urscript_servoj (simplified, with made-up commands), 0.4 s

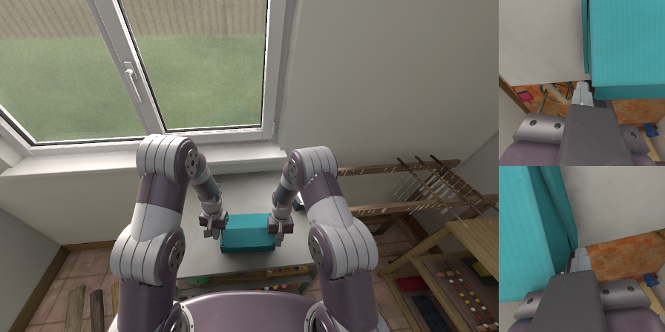R joints -11 45 14 107 5 30 5, 364 -120 93, -27 0 -96, 2 -100 0, 0. L joints -10 39 1 122 3 28 -4, 366 128 153, -16 1 -99, -20 -98 3, 0. Torso joints 793. Base. Camera 26 0 853, 72 0 -69, 0 -100 0
right: servoj([-0.1886, 0.7818, 0.2362, 1.8660, 0.0950, 0.5229, 0.0810])
right: rq_move(255)
left: servoj([-0.1828, 0.6749, 0.0193, 2.1254, 0.0499, 0.4827, -0.0620])
left: rq_move(255)
set_torso([0.793])
set_base([0.000, 0.000, 0.0000])

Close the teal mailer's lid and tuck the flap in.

right: servoj([-0.1895, 0.7844, 0.2350, 1.8628, 0.0917, 0.5255, 0.0844])
left: servoj([-0.2466, 0.5585, -0.0139, 2.1471, 0.0152, 0.5063, -0.3514])
